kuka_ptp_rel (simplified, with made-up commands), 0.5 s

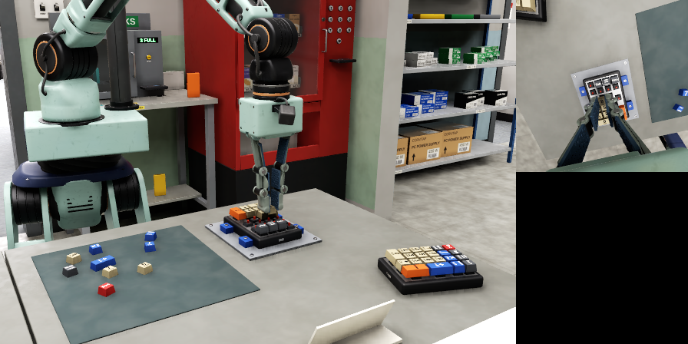R joints -34 44 -6 83 5 53 18, 529 288 70, 0 0 -100, 14 -99 0, 15. Torso joints 372. Camera 1341 -91 385, -88 38 -28, 40 92 0

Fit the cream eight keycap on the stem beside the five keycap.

PTP_REL {A1 -0.01, A2 0.51, A3 0.04, A4 0.71, A5 0.06, A6 -1.22, A7 0.17}
GRIP(5.0)
